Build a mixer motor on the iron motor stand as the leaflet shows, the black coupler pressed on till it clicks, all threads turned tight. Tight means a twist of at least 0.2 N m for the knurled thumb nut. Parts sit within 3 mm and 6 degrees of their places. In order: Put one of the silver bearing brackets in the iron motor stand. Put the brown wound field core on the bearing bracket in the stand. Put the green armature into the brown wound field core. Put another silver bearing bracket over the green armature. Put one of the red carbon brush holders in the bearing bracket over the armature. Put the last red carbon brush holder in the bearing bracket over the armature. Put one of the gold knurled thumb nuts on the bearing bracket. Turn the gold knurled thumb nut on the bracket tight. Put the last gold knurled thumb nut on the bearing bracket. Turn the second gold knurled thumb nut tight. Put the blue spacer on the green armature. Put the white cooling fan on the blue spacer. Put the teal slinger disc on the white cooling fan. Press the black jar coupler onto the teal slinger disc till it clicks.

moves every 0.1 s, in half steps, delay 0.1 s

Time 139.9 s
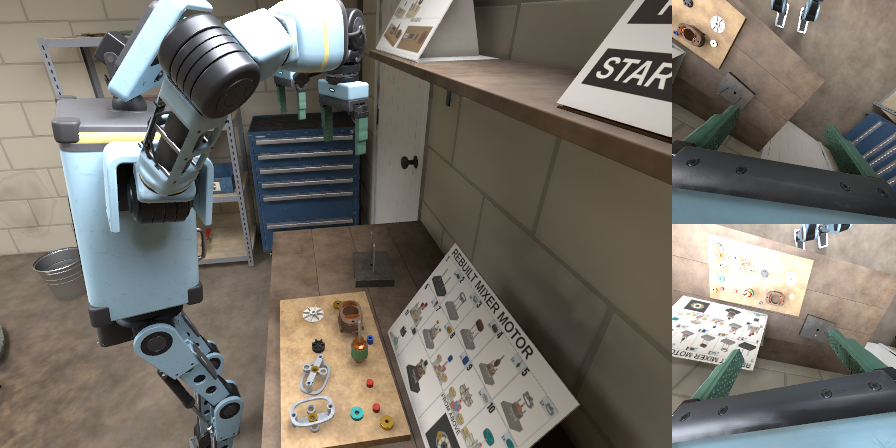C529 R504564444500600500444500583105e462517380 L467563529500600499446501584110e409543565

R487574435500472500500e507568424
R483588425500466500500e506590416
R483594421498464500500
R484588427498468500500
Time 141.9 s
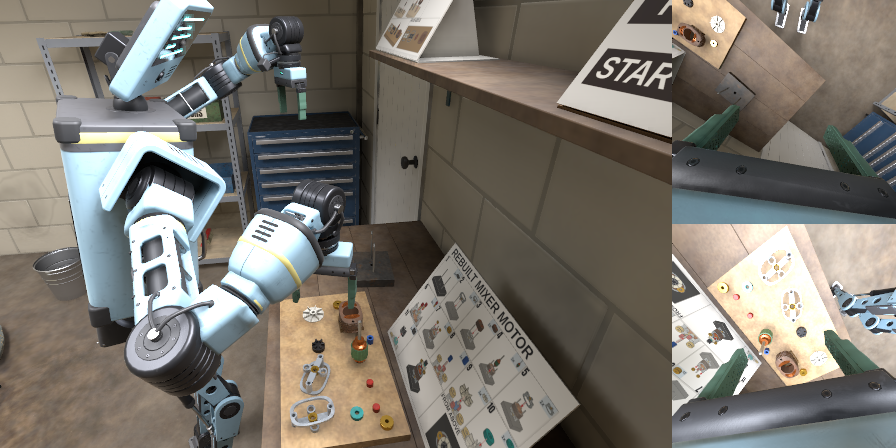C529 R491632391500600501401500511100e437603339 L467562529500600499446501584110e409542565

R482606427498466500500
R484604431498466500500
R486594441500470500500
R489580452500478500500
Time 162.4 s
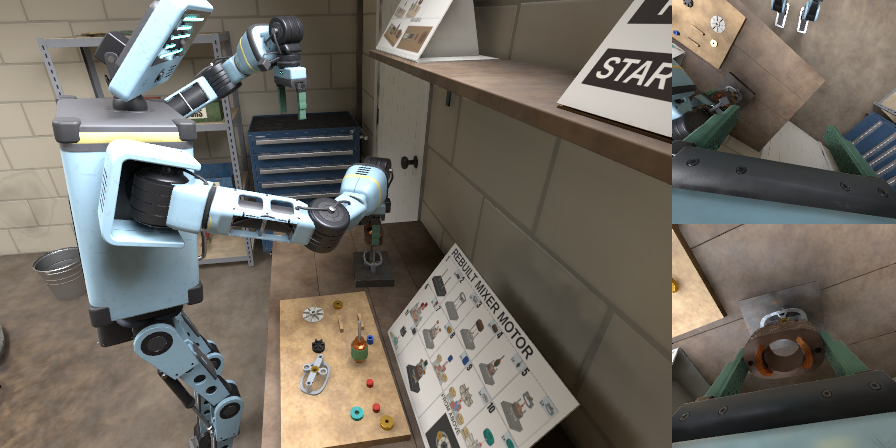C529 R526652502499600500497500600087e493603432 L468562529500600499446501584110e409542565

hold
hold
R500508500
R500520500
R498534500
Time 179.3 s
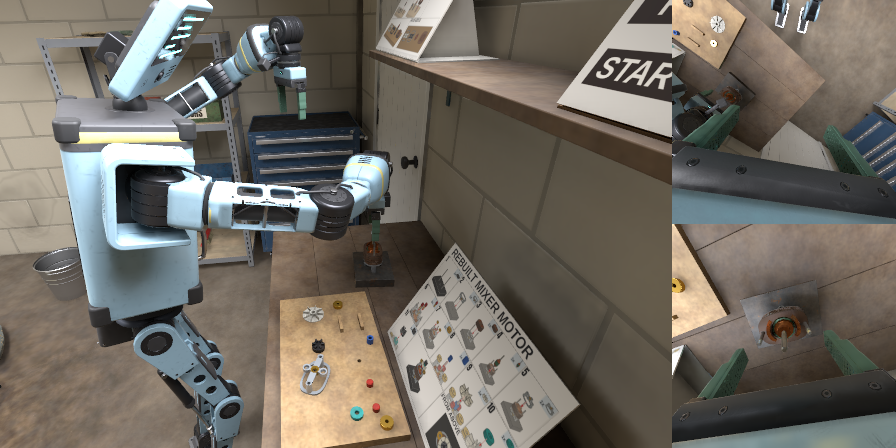C529 R526646502500600500497500600099e496592430 L467562529500600499446501584110e409542565

R477464434500506500500
R465482404500510500500
R456498383500510502500e498502374
R453510376500510502500
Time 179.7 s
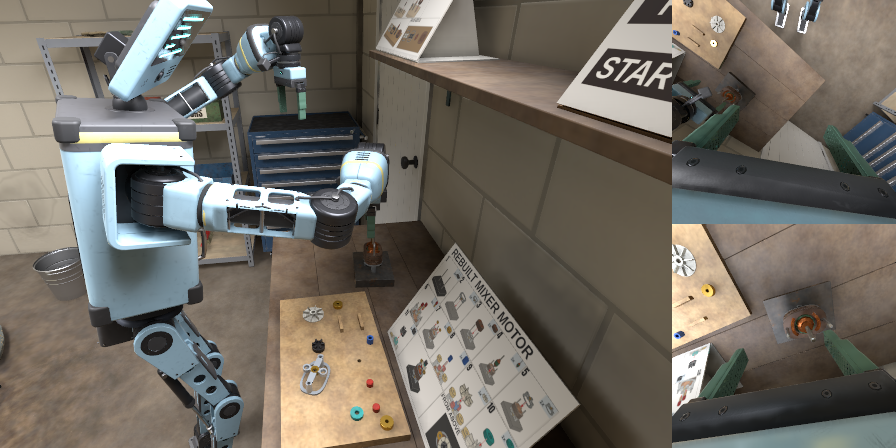C529 R521638489500600500502500600099e497591415 L467562529500600499446501584110e409543565

R451520374500512502500
R451524374498512502500
R453528376498510500500
R453532376500510500500
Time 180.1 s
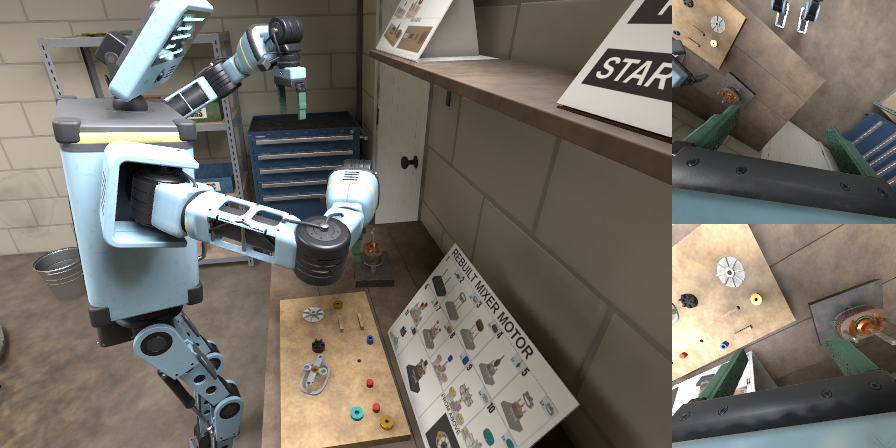C529 R511641462500600500510500600099e492591386 L467562529500600499446501584110e409543565

R453536376500512502500
R453536376500512502500
R455540378500510502500
R455542380500510500500
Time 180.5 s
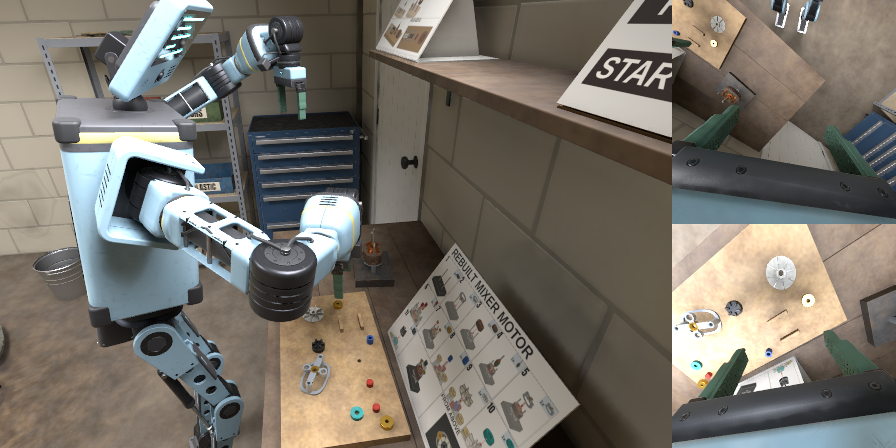C529 R500649432500600500519500598099e473583356 L467562529500600499446501584110e409543565

R454546382500510500500
R458548385500510500500
R462548396498510500500e433452460
R468546415498508500500
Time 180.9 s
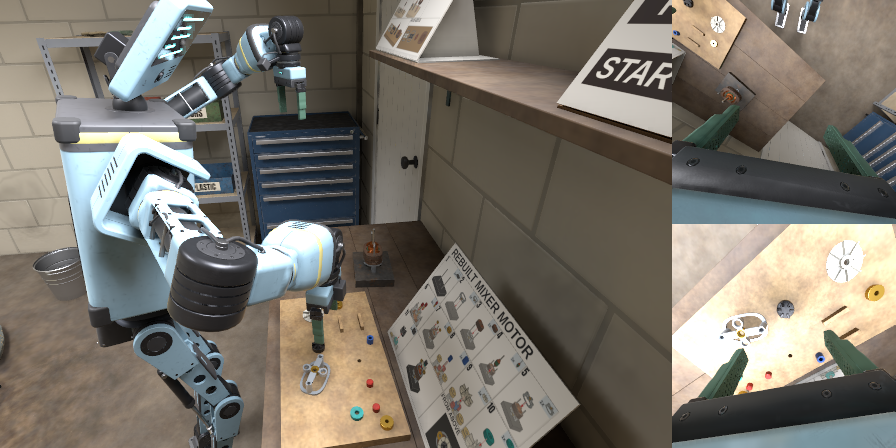C529 R490660406500600500526500596099e457570343 L467562529500600499446501584110e409543565

R478538442
R487530464500502502500
R495520481
R499512494500502500500
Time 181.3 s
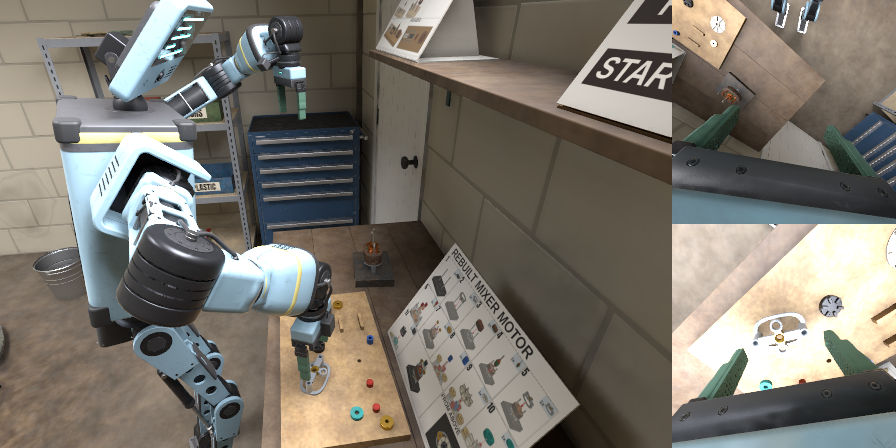C529 R486667396500600500529500596099e453567341 L467562529500600499446501584110e409543565

R500506498
R500502500
hold
hold
R500514500500498500500
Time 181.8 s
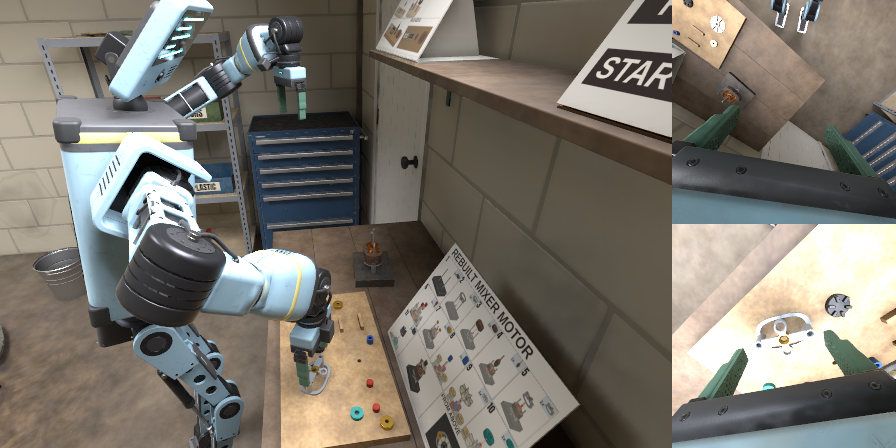C529 R486668395500600500530500595099e453568341 L467562529500600499446501584110e409543565

R500528500500496502500
R500534500
R500532502
R500528500
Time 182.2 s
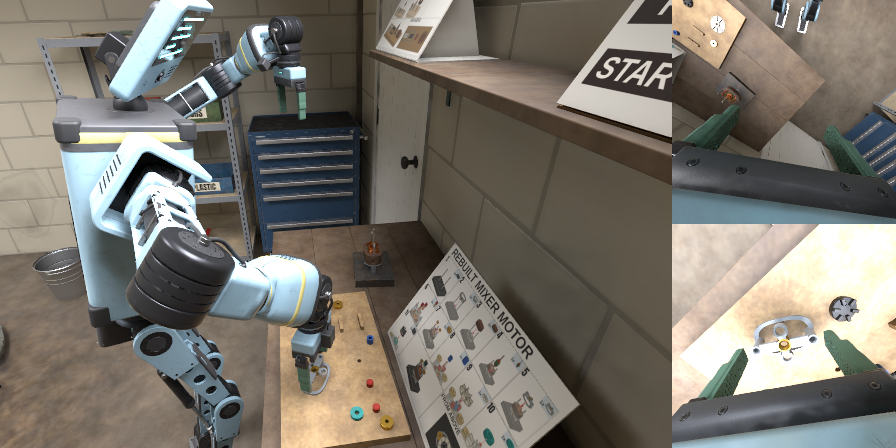C529 R486673395499600500528500596099e455570342 L467562529500600499446501584110e409543565

R500520500
R500510500
hold
hold
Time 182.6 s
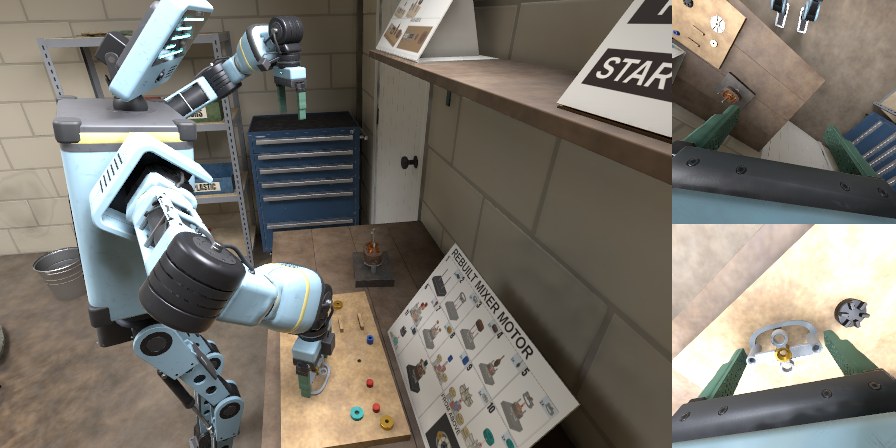C529 R486678395499600500528500596099e457572343 L467562529500600499446501584110e409543565

R500500500500500500474
hold
hold
hold
hold
